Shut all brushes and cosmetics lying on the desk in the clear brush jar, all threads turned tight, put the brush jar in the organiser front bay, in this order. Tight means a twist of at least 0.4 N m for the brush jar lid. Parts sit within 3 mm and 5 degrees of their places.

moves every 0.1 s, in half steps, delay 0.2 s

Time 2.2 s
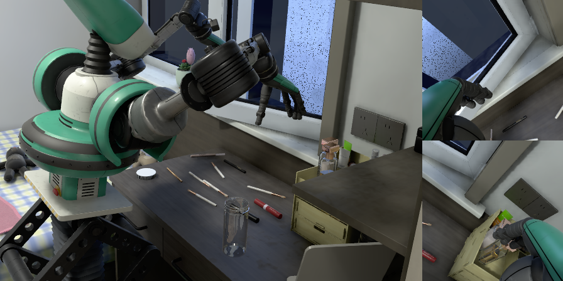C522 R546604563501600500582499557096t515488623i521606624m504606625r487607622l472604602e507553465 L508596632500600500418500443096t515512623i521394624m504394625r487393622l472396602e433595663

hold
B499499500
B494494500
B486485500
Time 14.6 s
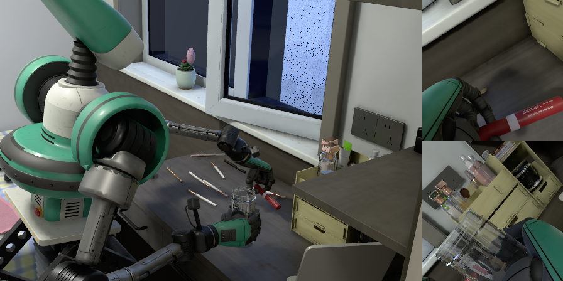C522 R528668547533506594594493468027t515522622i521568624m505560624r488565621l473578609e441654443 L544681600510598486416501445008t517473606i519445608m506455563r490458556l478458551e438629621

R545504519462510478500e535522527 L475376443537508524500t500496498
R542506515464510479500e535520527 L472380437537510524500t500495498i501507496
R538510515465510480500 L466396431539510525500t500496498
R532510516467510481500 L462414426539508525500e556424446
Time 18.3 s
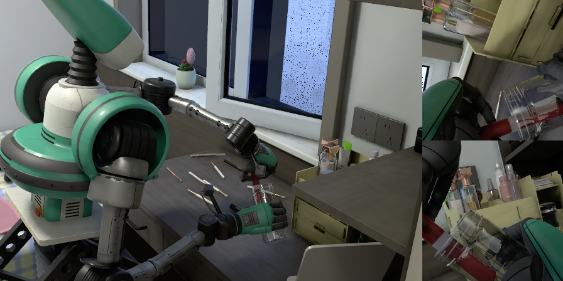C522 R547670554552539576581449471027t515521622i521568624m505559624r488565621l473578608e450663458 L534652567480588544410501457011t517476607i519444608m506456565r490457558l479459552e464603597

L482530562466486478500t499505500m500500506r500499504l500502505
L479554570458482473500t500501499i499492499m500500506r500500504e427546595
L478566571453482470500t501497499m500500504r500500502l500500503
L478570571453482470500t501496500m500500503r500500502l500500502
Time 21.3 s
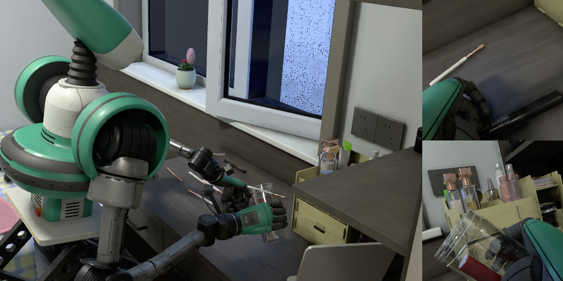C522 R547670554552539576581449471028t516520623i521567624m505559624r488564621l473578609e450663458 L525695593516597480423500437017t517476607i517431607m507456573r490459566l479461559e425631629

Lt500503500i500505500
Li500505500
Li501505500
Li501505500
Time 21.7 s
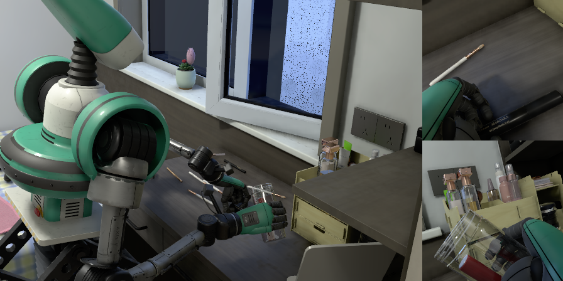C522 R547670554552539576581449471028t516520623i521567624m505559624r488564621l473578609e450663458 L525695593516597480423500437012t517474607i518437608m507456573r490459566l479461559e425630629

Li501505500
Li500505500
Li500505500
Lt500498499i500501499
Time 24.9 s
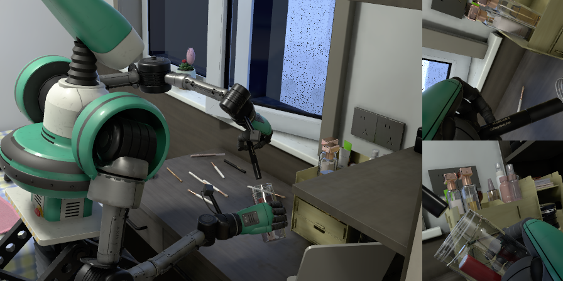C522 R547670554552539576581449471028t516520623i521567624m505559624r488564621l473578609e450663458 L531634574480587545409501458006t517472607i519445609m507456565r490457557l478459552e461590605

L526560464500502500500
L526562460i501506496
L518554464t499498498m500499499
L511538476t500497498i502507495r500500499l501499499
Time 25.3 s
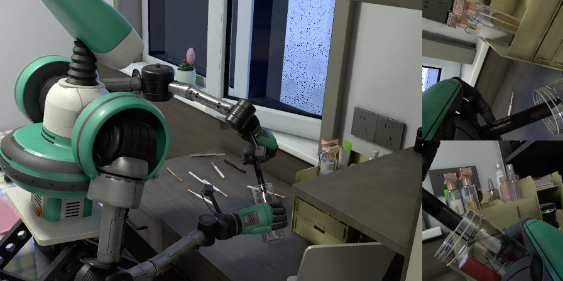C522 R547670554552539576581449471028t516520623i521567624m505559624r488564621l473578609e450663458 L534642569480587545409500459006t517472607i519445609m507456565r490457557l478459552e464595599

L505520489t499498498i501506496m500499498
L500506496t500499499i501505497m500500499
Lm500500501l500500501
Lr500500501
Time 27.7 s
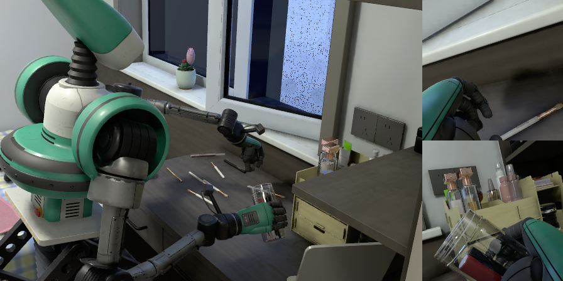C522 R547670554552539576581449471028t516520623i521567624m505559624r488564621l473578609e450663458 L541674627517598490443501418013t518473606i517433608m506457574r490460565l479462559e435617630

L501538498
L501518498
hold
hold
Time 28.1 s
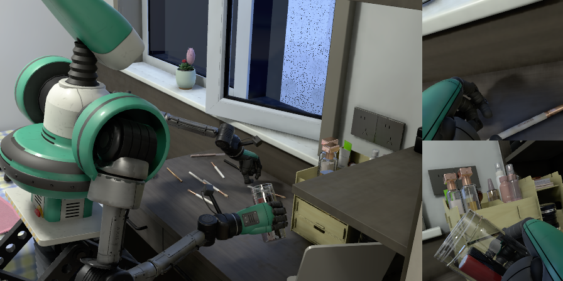C522 R547670554552539576581449471028t516520623i521567624m505559624r488564621l473578609e450663458 L541688632522597486447500415013t518473606i517433608m506456574r490460566l479461559e434623628

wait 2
L499498497
Rt499528494i499484496r501493498l500498500
hold
L500498500
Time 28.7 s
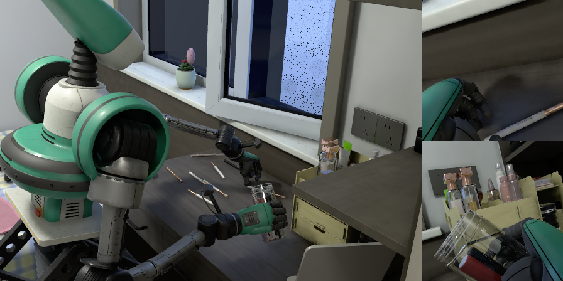C522 R547670554552539576581449471028t516520623i521567624m505559624r488564621l473578609e450663458 L542689632522597486447500415013t518473606i517433608m506456574r490460566l479461559e434623627

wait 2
L503506499
L503514499500502500500
L503524499
L503528499
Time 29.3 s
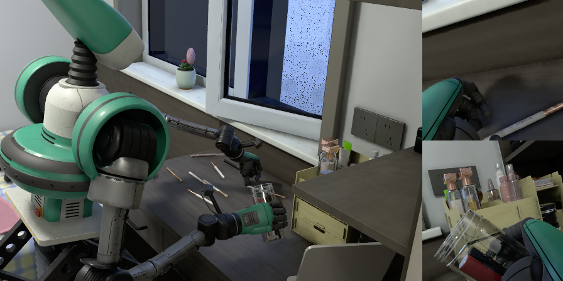C522 R547670554552539576581449471028t516520623i521567624m505559624r488564621l473578609e450663458 L542689632522597486447500415013t518473606i517433608m506456574r490459566l479461559e435624627

L501524498
L500516500
hold
L498504499
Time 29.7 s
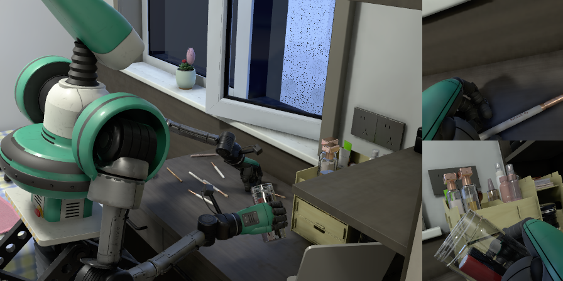C522 R547670554552539576581449471028t516520623i521567624m505559624r488564621l473578609e450663458 L542694632522597486446500416013t518473606i517433608m506456574r490459566l479461559e436626625

hold
hold
Lt500495500i500505500
hold
hold
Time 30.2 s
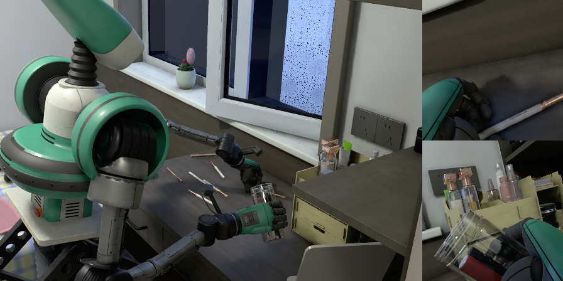C522 R547670554552539576581449471028t516520623i521567624m505559624r488564621l473578609e450663458 L543695632522597486446500416013t518473606i518433608m506456574r490459566l479461559e436626625

Li501505500
hold
Lt500498501i501504501
Li500504501
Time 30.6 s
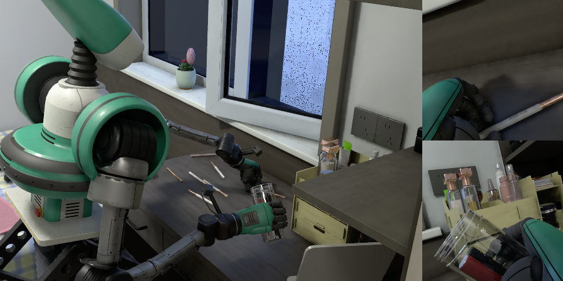C522 R547670554552539576581449471028t516520623i521567624m505559624r488564621l473578609e450663458 L543695632522597486446500416005t518468606i518439607m506456574r490459566l479461559e436626625

Lt500497500i500504500
Lt499497500i500505500
Lt500497500i501505500
Lt500501500i500501500
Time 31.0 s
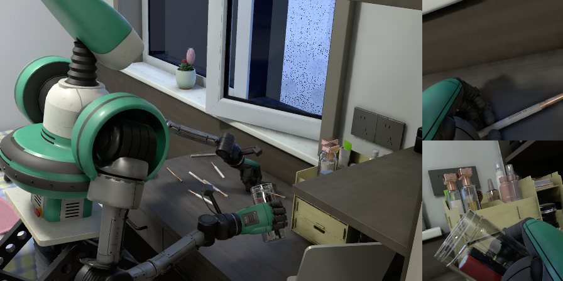C522 R547670554552539576581449471028t516520623i521567624m505559624r488564621l473578609e450663458 L543695632522597486446500416000t518465606i519444608m506456574r490459566l479461559e436626625

Lt500498498i500502498m500500499r500500499l500500499
Lt500496497i500504497m500500497r500500497l501500497
hold
L497498501t501495498m500500497r500500497l501499497
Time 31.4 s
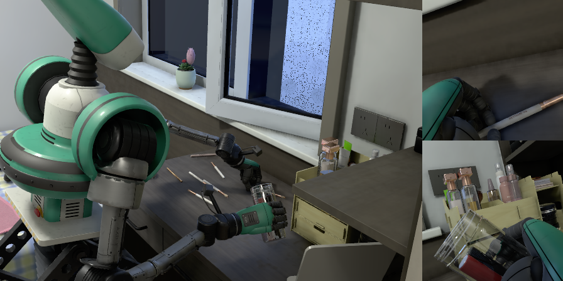C522 R547670554552539576581449471028t516520623i521567624m505559624r488564621l473578609e450663458 L543695632522597486446500416000t518465606i519446607m506456574r490459565l478461559e436626625

L498490499m500500497r500500497l501500498
L499474497502502501500t500496499m500500497l500500498e499482509
Rt500529493i500485496 L499454490503504502500t500498500i501502499m500500497r500500497l500500498
L496434476507506507500t500499500m500500497
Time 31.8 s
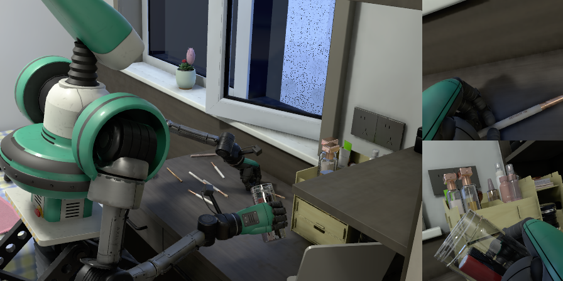C522 R547670554552539576581449471028t516520623i521567624m505559624r488564621l473578609e450663458 L542694632522597486446500416000t518464605i519446607m506456570r491460561l479460555e436626625

L492420457513512513500i500502499r499499499l500499499
L491408440518516516500t500498499l500499500
L490402427523520520500t500497499i500503499e525450502
L489400421524522522500r500499499e535444494
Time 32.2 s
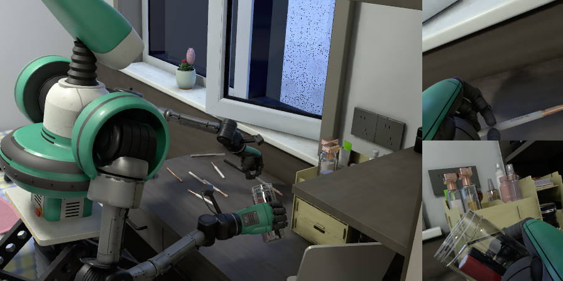C522 R547670554552539576581449471028t516520623i521567624m505559624r488564621l473578609e450663458 L541682627516598491442502419000t518465606i519446608m507456567r490459559l479460554e436620628

L487400420525522523500t501496498i501504498m500499499l500500499e539444487
L485402416525522523500m500499498r500499498l500499498e543446478
L483406413527524525500t501495498i501505497m500499498r500499498e547446468
L483410408529524526500m500500498r500499498e552444457
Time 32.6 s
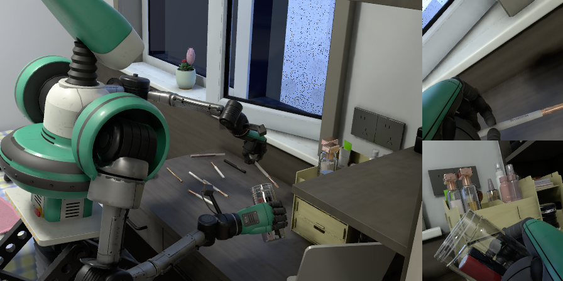C522 R547670554552539576581449471028t516520623i521567624m505559624r488564621l473578609e450663458 L537659610500600510428507431000t518464606i519446608m507456566r490458559l478459553e442609627

L484416404529524528500t500494498i501506497l500500499e554444446
L482420403529526528500m500500499e550444442
L481424407529526526500
L483438423524520522500e535450442
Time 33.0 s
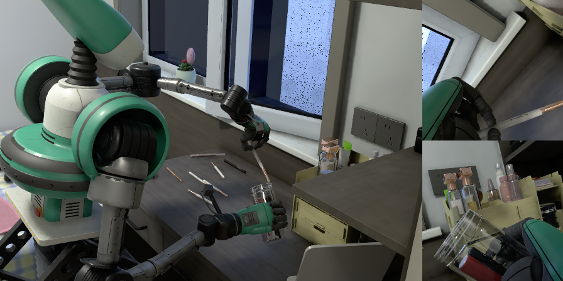C522 R547670554552539576581449471028t516520623i521567624m505559624r488564621l473578609e450663458 L534642594487595529418506444000t518464606i519446608m507455564r490457557l478458552e452597619

L488456445516514515500t501495497i501505497r500499499e521450456
L493474470511508509500t500497498i500503498r499500500e511462472
Lt500498499m500500502r500501502l501500501
Lm500501503l501501502
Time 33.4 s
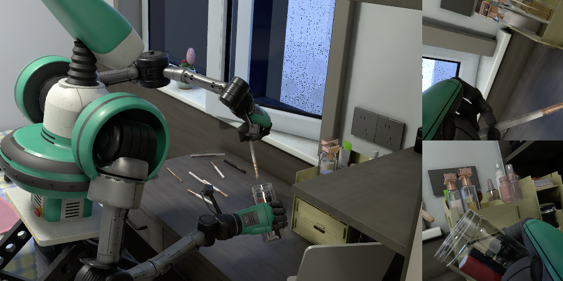C522 R547670554552539576581449471028t516520623i521567624m505559624r488564621l473578609e450663458 L530628578479584549409502458000t518464606i519446608m507455563r490457556l478458551e460586607

Lm500501503r500501503l501501503
L500500500m500500503
hold
L499500497
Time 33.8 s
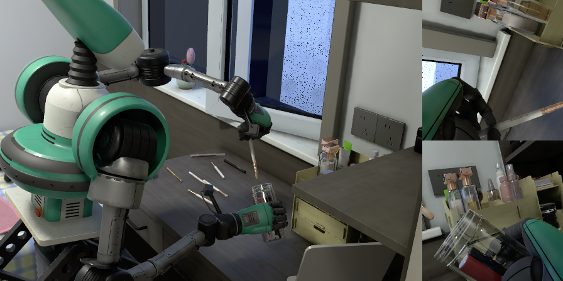C522 R547670554552539576581449471028t516520623i521567624m505559624r488564621l473578609e450663458 L530627577478583551409501459000t518464606i519446608m507456566r490458559l479459554e460584606

L504498493498502499500
Rt501528494i499486497r500493497l499498500 L509498487
L512510477500502500500
L514526466500502500500
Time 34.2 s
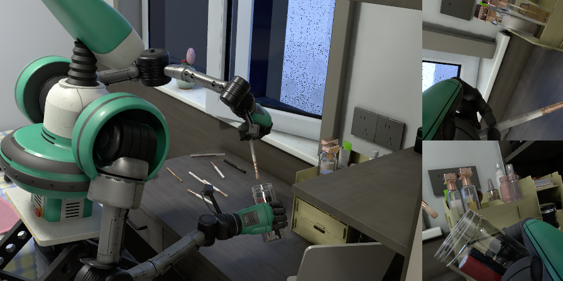C522 R547670554552539576581449471028t516520623i521567624m505559624r488564621l473578608e450663458 L531627576479584550409501459000t518464606i519446608m507456567r490458560l479460554e460584605

L517546459
L518560454
Ri500484496l500497500 L518570457
L516572460e513550461
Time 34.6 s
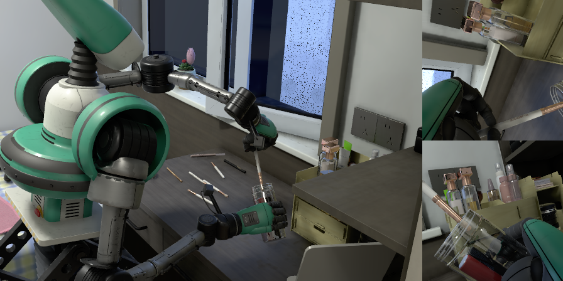C522 R547670554552539576581449471028t516520623i521568624m505559624r488564620l473577608e450663458 L534634569479584550408501460000t518464606i519446608m507456567r490458560l479460554e464587599

L511560472e508548469
L507544481e504540479
L504522491e501522491
L499508497
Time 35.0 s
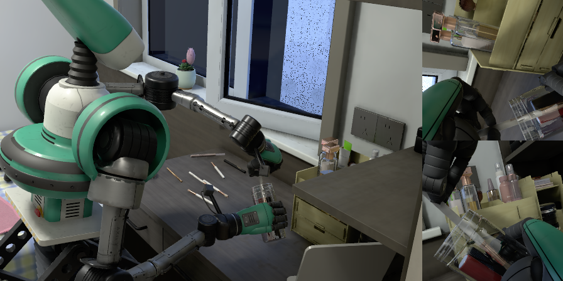C522 R547670554552539576581449471028t516520623i521568624m505559624r488564620l473577608e450663458 L537648562479584550408501460000t518464606i519446608m507456567r490458560l479460554e467597590

hold
hold
hold
L499498502i500502499
L498494503t500499500i500501500
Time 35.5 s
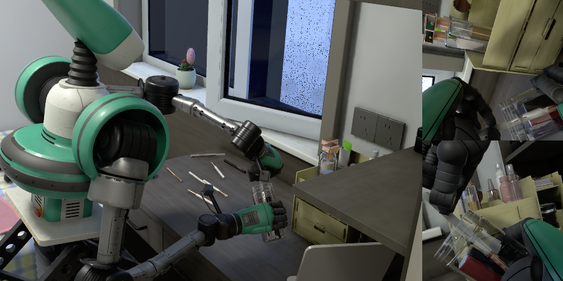C522 R547670554552539576581449471028t516520623i521568624m505559624r488564620l473577608e450663458 L537650561480584550408501461000t518464606i519446608m507456567r490458560l479460554e467600589

L498488506t500501500i500499500
L495484511t500502500
Rt499529493 L485478526497498498500t500503500i500498500
L475478543492496495500t500504500i499494500m500500501r500500501l500500501
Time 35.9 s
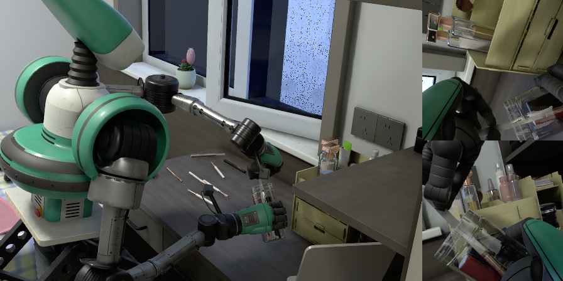C522 R547670554552539576581449471028t516520623i521568624m505559624r488564620l473577608e450663458 L537648562480584550408501461000t518465607i519445608m507456567r490458560l479460554e467599590

L457496563483494489500t500509501i499489499m500501503r500500502l500500502
L445520578476490485500t500507501i499490499m500502504r500500503l500500503
L435536589471486482500t499503500m500501504l500500502e421530618
L430546593469486482500t500500499m500500504r500500502l500500502e401534617
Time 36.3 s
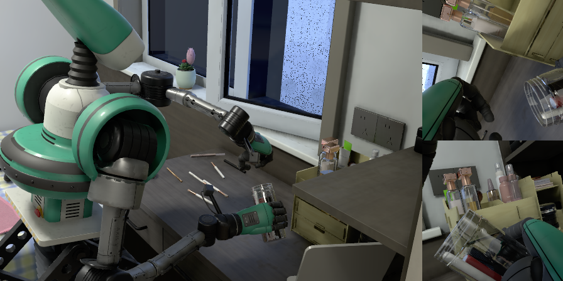C522 R547670554552539576581449471028t516520623i521568624m505559624r488564620l473577608e450663458 L530647572483589542409503458010t518472607i518437608m507456569r490458561l478460556e462599603

L428550594467486481500r500500502e383538608
L426552593468484479500e369540596
L427550595468484479500l501500501e355532580
L427552595468486479500r500501501e345524564
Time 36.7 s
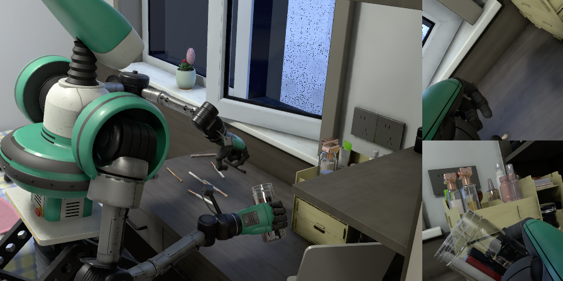C522 R547670554552539576581449471028t516520623i521568624m505559624r488564620l473577608e450663458 L515657590494598517415504448013t518473606i518433607m507457574r490458564l478460558e441607628

L427552595468486479500l500501501e338512545
L427556591470486480500r500501501l500501501e345502526
L438558577475488484500
L453564558480492487500
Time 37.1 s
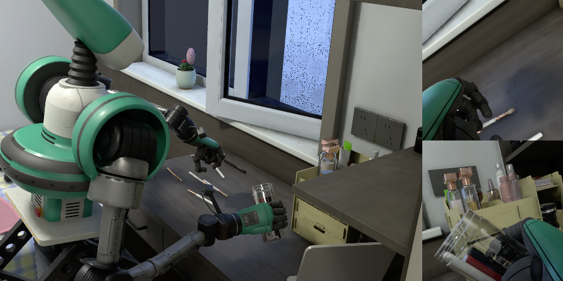C522 R547670554552539576581449471028t516520623i521568624m505559624r488564620l473577608e450663458 L500668609509599493422502438013t518473606i518433607m507457574r490459565l478460559e409612642

L474568533488496492500
L490568515
L498554503
L500534500
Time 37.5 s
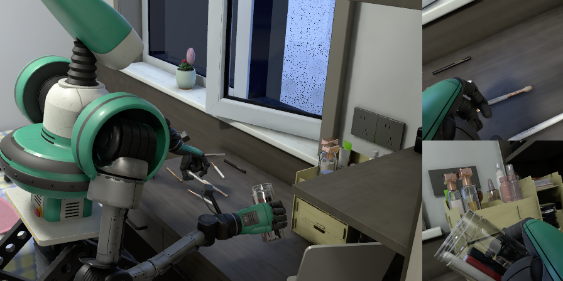C522 R547670554552539576581449471028t516520623i521568624m505559624r488564620l473577608e450663458 L492682618517597480425500434013t518473606i518433607m507457574r490460566l478461559e389613643

L500516500500498500500
hold
hold
L500498500
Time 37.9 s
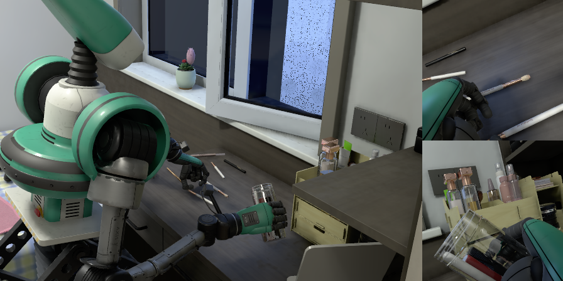C522 R547670554552539576581449471028t516520623i521568624m505559624r488564620l473577608e450663458 L492689618517597480425500434013t518473606i518433607m507457574r490460566l478461559e389616642

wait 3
L499500502
hold
hold
L500498500
hold
L500502500
L499510497500502500500
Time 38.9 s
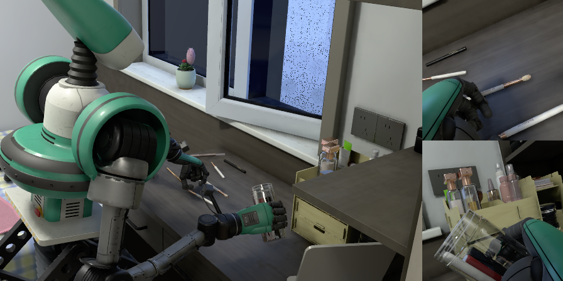C522 R547670554552539576581449471028t516520623i521568624m505559624r488564620l473577608e450663458 L492689619517597480425500434013t518473606i518433607m507457574r490460566l478461559e389616642

L499520497
L499526497
L499526497
L499520497
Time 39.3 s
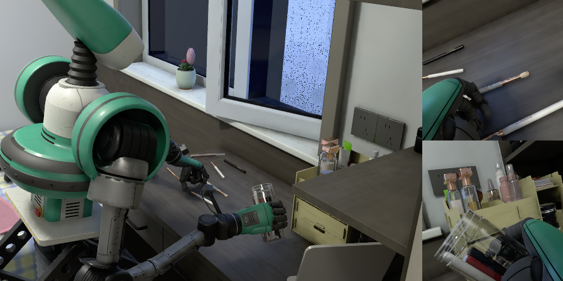C522 R547670554552539576581449471028t516520623i521568624m505559624r488564620l473577608e450663458 L492692618517597480425500434013t518473606i518433607m507457574r490460566l478461559e390617642

L498512499
hold
hold
Lt499496500i500505500
